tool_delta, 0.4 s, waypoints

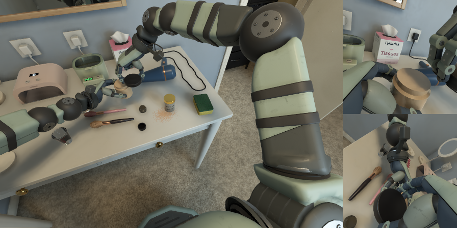R -137 366 437, 0 100 -1, -99 0 -15, 51, tips 13 6 105, 20 71 106, 5 68 105, -8 36 47. L -192 433 452, 84 42 34, 37 1 -93, 54, tips 12 -5 105, 20 -71 105, 5 -72 105, -9 -36 47. Camera 542, 0 79 61, 100 0 0

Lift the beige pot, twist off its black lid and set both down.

R445438526500499548485t501520498i499490499m500490498r500500500 L505408517551500477485t501479498i499512499m500509498r500500500
